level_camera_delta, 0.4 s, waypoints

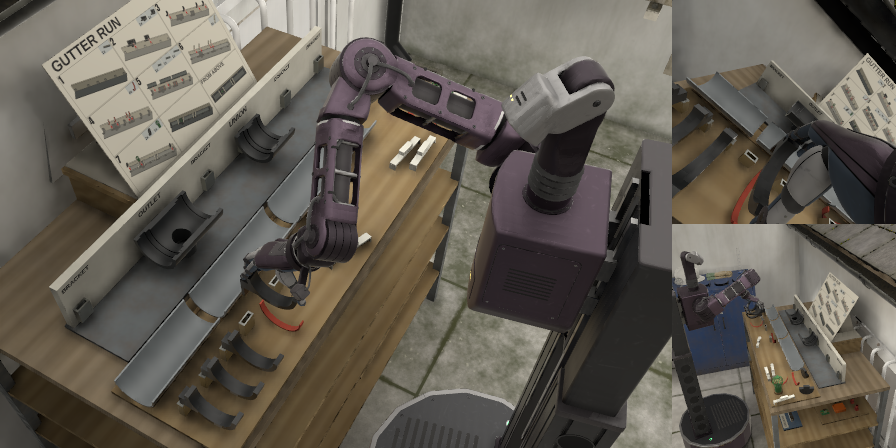R -88 969 700, -3 100 1, -87 -3 49, 81, tips 13 -15 101, 18 95 102, 3 92 105, -11 83 102, -24 82 89. Base. Camera 1116, 1 75 66, 100 -2 0

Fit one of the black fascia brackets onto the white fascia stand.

R507487597500500500500t499519503i499481506m500491501r500500500l500500500 B500500500
